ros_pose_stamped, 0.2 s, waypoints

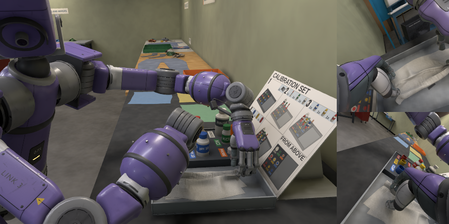R 410 118 51, -1 0 -100, -34 94 0, 36, tips 15 21 124, 21 72 126, 4 72 125, -13 73 122. L 578 195 51, -11 -5 -99, -43 90 0, 36, tips 15 -21 125, 21 -72 125, 4 -72 126, -13 -73 122. Base. Camera 589 -477 480, -29 89 -36, 95 30 -3
right_pose: {position: {x: 0.4095, y: 0.1176, z: 0.0515}, orientation: {x: 0.173, y: -0.985, z: -0.001, w: 0.003}}
right_gripper: {position: 0.0362}
right_thumb: {thumb_x: 0.0147, thumb_y: 0.0210, thumb_z: 0.1242}
right_index: {index_x: 0.0213, index_y: 0.0721, index_z: 0.1257}
right_middle: {middle_x: 0.0041, middle_y: 0.0723, middle_z: 0.1253}
right_ring: {ring_x: -0.0129, ring_y: 0.0728, ring_z: 0.1218}
left_pose: {position: {x: 0.5777, y: 0.1953, z: 0.0509}, orientation: {x: 0.222, y: -0.973, z: 0.015, w: 0.059}}
left_gripper: {position: 0.0359}
left_thumb: {thumb_x: 0.0149, thumb_y: -0.0214, thumb_z: 0.1246}
left_index: {index_x: 0.0210, index_y: -0.0724, index_z: 0.1253}
left_middle: {middle_x: 0.0044, middle_y: -0.0723, middle_z: 0.1256}
left_ring: {ring_x: -0.0127, ring_y: -0.0733, ring_z: 0.1217}
base: {forward: 0.0000, left: 0.0000, turn_left: 0.000}

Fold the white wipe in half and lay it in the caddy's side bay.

right_pose: {position: {x: 0.4102, y: 0.1164, z: 0.0405}, orientation: {x: 0.172, y: -0.985, z: -0.001, w: 0.003}}
right_thumb: {thumb_x: 0.0148, thumb_y: 0.0216, thumb_z: 0.1242}
right_index: {index_x: 0.0212, index_y: 0.0722, index_z: 0.1257}
left_pose: {position: {x: 0.5777, y: 0.1952, z: 0.0399}, orientation: {x: 0.223, y: -0.973, z: 0.015, w: 0.060}}
left_gripper: {position: 0.0363}
left_thumb: {thumb_x: 0.0151, thumb_y: -0.0215, thumb_z: 0.1246}
left_index: {index_x: 0.0209, index_y: -0.0722, index_z: 0.1259}
left_middle: {middle_x: 0.0045, middle_y: -0.0724, middle_z: 0.1256}
left_ring: {ring_x: -0.0127, ring_y: -0.0733, ring_z: 0.1216}
base: {forward: -0.0001, left: 0.0001, turn_left: 0.000}
